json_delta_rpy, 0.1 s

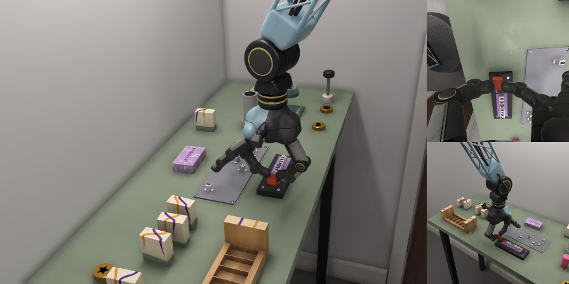R 581 -224 51, 0 0 -100, 93 -36 -1, 12, tips 0 -19 158, 30 126 156, 0 16 160, -30 123 159. Camera 563 624 606, 15 -87 -48, -99 -13 -7

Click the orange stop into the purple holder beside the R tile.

{"arm": {"position": {"x": 0.3, "y": -6.5, "z": -2.1}, "rotation": {"roll": 0.2, "pitch": 0.1, "yaw": 1.8}, "grip": 0.00}}
